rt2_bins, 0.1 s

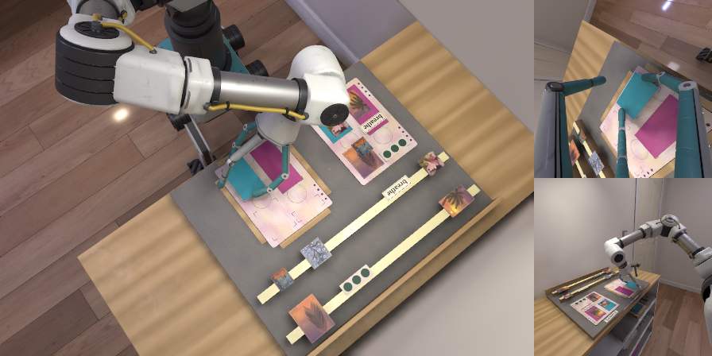R 565 -166 61, 7 -64 -76, -7 76 -65, 80, tips 0 -43 199, 43 21 199, -43 22 200. Base. Camera 860 -271 997, -27 16 -95, 52 85 0

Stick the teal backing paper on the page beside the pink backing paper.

0 127 128 125 128 128 126 160 128 128 128 128 128 128 128 128 128 128 128 128
